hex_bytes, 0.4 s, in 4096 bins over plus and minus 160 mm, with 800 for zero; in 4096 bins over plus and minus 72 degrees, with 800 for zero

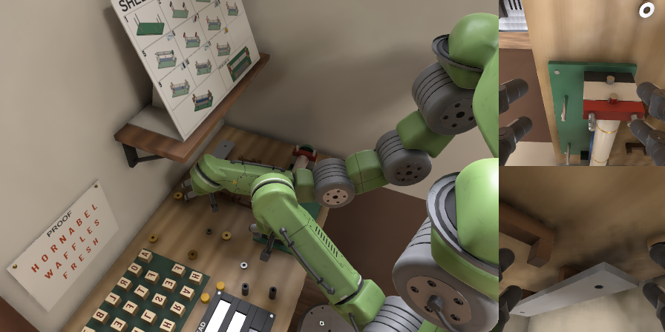R -120 825 729, -14 82 55, -95 6 -32, 111, tips 18 -63 147, 18 64 147, -18 63 147, -18 -63 147. L 92 719 480, 15 94 32, -92 1 40, 89, tips 18 53 147, 18 -52 147, -18 -52 147, -18 52 147. Base. Camera 1678, 1 71 71, 100 -2 0

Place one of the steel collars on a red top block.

89A7417798008008002088008008008008008008008008008008008008047FF7FE8008008004BD800800800800800800800800800800800800800800800
